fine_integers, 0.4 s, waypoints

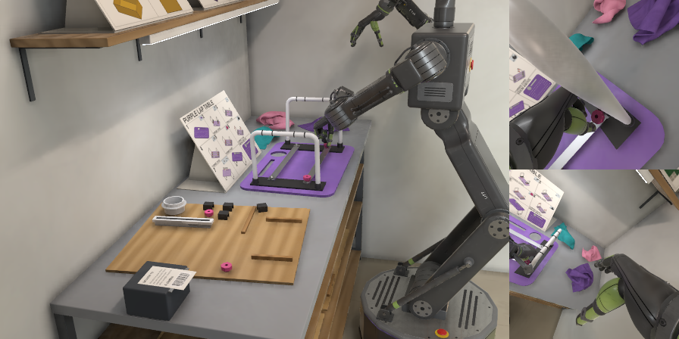R 353 -346 410, -1 0 -100, 100 -1 -1, 96, tips 15 -12 123, 21 106 124, 4 106 125, -13 107 122, -28 104 102. L 450 -118 43, -13 2 -99, -98 16 13, 4, tips -3 -34 124, 31 -62 125, 7 -44 69, -10 -42 62, -22 -41 55. Base. Camera -176 1847 742, 41 -84 -36, -91 -42 -5
35290,-34582,40967,-22241,-22107,89,9600,1497,-1207,12305,2109,10567,12423,397,10634,12532,-1252,10671,12162,-2813,10437,10222,44960,-11754,4256,19757,-23270,-1436,442,-256,-3373,12413,3105,-6185,12527,658,-4446,6927,-984,-4214,6184,-2201,-4063,5548,0,0,0

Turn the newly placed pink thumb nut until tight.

35272,-34566,40985,-22245,-22108,112,9600,1492,-1200,12307,2113,10562,12425,393,10631,12533,-1256,10666,12164,-2816,10434,10224,44946,-11757,4278,19747,-23273,-1407,1888,1261,-2337,12485,1533,-7110,12543,654,-4445,6849,-985,-4213,6151,-2172,-4064,5503,14,0,0
